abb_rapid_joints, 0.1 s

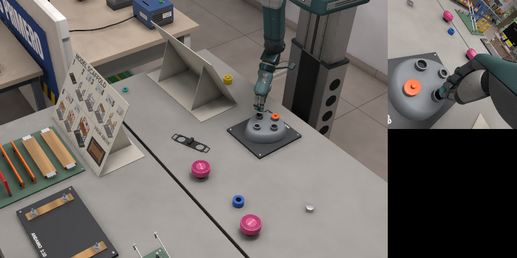R joints -32 74 125 -56 0, 368 214 110, 1 1 -100, 85 53 1, 1, tips 15 39 125, 24 56 126, 6 56 125. Torso joints 923. Base. Camera 1303 1375 1269, -36 -66 -66, -88 48 0
MoveAbsJ [-32.4,73.9,124.5,-55.9,0.2], vmax, fine, tool0;
g_MoveTo 1.3;
Set_thumb [15.2,39.5,124.9];
Set_index [23.8,55.6,125.8];
Set_middle [6.4,55.8,125.4];
Set_torso [923.5];
Set_base [0.0,0.0,0.0];

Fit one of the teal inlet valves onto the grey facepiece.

MoveAbsJ [-32.6,74.1,124.3,-55.9,-0.6], vmax, fine, tool0;
g_MoveTo 0.4;
Set_thumb [15.3,44.3,123.5];
Set_index [23.2,53.3,125.1];
Set_middle [6.3,53.3,124.6];
Set_base [0.2,0.0,0.0];
